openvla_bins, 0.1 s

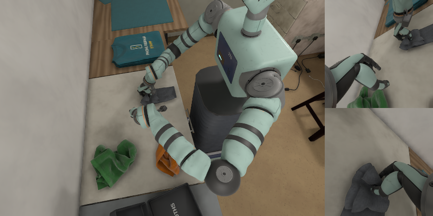R -87 -67 977, 27 53 80, -94 -3 34, 8, tips 13 23 103, 14 49 103, 6 37 57. L -104 55 774, 5 51 86, 76 54 -36, 22, tips 13 -15 104, 13 -64 105, 6 -36 62. Base. Camera 1648, -5 -51 -86

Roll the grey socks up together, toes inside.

129 128 128 128 128 128 0 128 129 128 128 128 128 128 128 128 128 128 128 128 128 128 70 128 128 128 128 128 128 128 128 128 128 128 128
